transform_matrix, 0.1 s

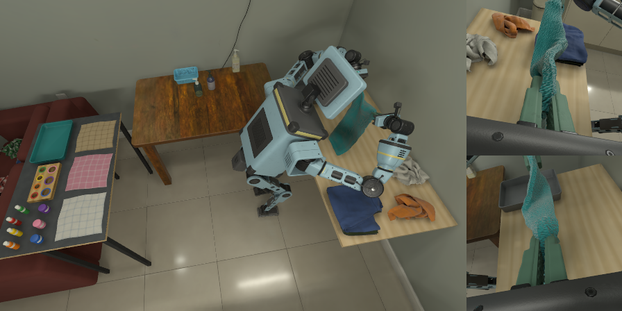R 481 -93 1205, 1 87 -50, 100 -1 1, 4. L 482 92 1202, 0 -87 -50, -100 0 0, 7. Base. Camera -370 -883 2207, 5 55 -83, 99 -15 -4
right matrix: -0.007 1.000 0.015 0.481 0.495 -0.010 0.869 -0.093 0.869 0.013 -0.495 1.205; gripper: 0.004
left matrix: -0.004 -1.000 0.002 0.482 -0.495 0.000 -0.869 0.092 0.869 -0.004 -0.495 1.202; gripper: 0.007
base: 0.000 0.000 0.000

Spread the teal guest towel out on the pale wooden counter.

right matrix: -0.008 1.000 0.016 0.478 0.485 -0.010 0.875 -0.094 0.875 0.014 -0.485 1.220; gripper: 0.000
left matrix: -0.003 -1.000 0.002 0.480 -0.485 0.000 -0.875 0.091 0.875 -0.003 -0.485 1.216
